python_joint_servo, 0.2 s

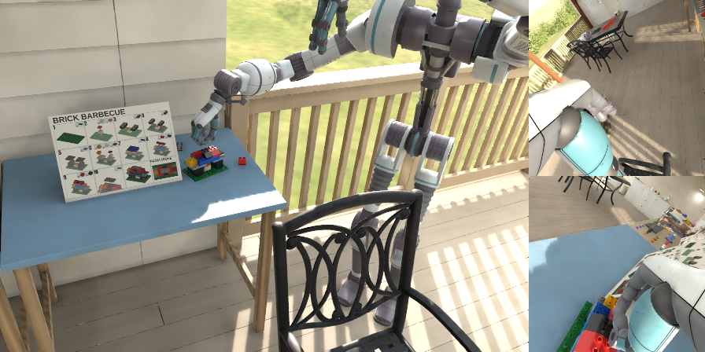R joints -13 49 28 106 46 -58 12, 491 -667 899, 5 -1 -100, 96 -27 5, 0, tips 24 50 132, 28 63 135, 9 54 86. L joints 126 15 -82 87 -102 94 -109, 684 -128 1478, 0 0 -100, -100 0 0, 119, tips 21 14 152, 30 -130 154, 6 -130 154. Torso joints 552. Base. Camera 1707 310 1803, -72 -41 -56, -53 84 7
right.servo_j([-0.225, 0.852, 0.491, 1.845, 0.807, -1.019, 0.202])
right.gripper.move(0.000)
right.move_thumb(0.024, 0.050, 0.132)
right.move_index(0.028, 0.063, 0.135)
right.move_middle(0.009, 0.054, 0.086)
left.servo_j([2.197, 0.259, -1.424, 1.519, -1.775, 1.649, -1.901])
left.gripper.move(0.119)
left.move_thumb(0.021, 0.014, 0.152)
left.move_index(0.030, -0.130, 0.154)
left.move_middle(0.006, -0.130, 0.154)
torso.move(0.552)
base.move(0.000, 0.000, 0.000)

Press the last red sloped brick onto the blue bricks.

right.servo_j([-0.243, 0.833, 0.505, 1.881, 0.773, -1.064, 0.259])
right.move_thumb(0.025, 0.052, 0.130)
right.move_index(0.029, 0.063, 0.132)
right.move_middle(0.009, 0.054, 0.087)
left.servo_j([2.197, 0.260, -1.424, 1.520, -1.774, 1.649, -1.901])
